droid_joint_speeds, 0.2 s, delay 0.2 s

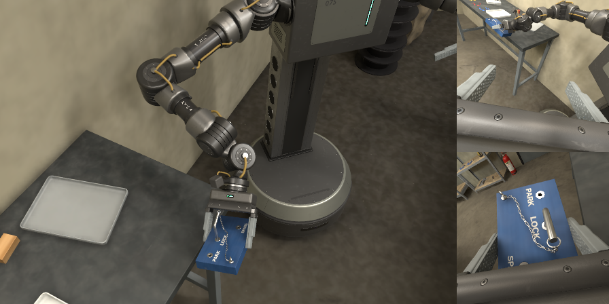R joints 63 68 -75 104 -26 -57 -52, 643 -531 88, 79 -39 -47, -53 -82 -23, 100. L joints 78 44 -44 110 -62 35 -100, 479 106 334, -11 -92 -37, -99 11 2, 110. Torso joints 701. Camera 1132 -673 1047, -61 18 -77, 29 96 0

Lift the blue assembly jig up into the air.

[-0.14, -0.18, -0.24, 0.18, 1.21, 0.25, -0.99, 0.18, 0.41, -0.21, -0.48, -0.48, -0.31, 0.20, -0.59, 0.00, 0.006]
